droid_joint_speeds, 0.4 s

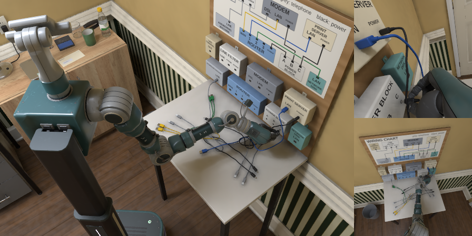R joints 7 14 63 85 -44 -50 118, 253 -755 116, 45 -72 -53, -85 -53 1, 0, tips 12 38 124, 16 57 126, 7 45 63, -10 43 56, -22 42 51. Torso joints 864. Base. Camera -626 -486 1248, 64 11 -76, 8 -99 -8

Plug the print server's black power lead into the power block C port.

[0.00, 0.00, 0.00, 0.00, 0.00, 0.00, 0.00, 1.00, 0.000, 0.000, 0.000, 0.000, 0.000, 0.000, 0.000, 0.000, 0.000, 0.000, 0.000, 0.000, 0.000, 0.000, 0.000, 0.000, 0.000, 0.000, 0.000]
